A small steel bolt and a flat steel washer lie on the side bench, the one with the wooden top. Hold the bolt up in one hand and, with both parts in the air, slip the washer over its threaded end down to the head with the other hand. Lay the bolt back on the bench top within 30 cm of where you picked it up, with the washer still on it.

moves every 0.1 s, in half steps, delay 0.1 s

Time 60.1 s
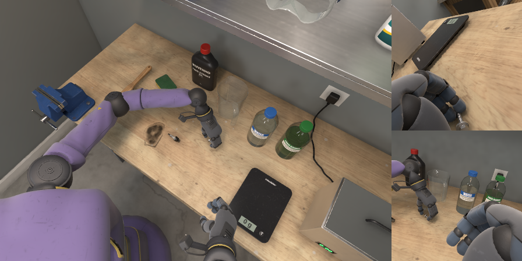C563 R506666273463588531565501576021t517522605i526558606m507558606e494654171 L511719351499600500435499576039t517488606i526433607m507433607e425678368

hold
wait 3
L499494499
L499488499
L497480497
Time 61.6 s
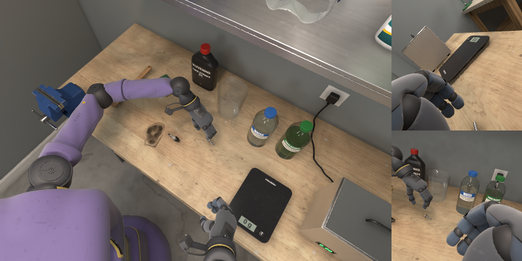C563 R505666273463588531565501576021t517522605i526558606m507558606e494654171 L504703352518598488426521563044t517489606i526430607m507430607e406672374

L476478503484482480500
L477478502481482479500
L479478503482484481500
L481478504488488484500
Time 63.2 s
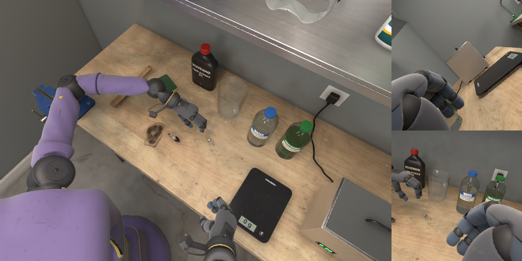C563 R505666273463588531565501576021t517522605i526558606m507558606e494654171 L498696354542588477423548542044t517489606i526430607m507430607e389664375

hold
hold
hold
hold
L497498497
done
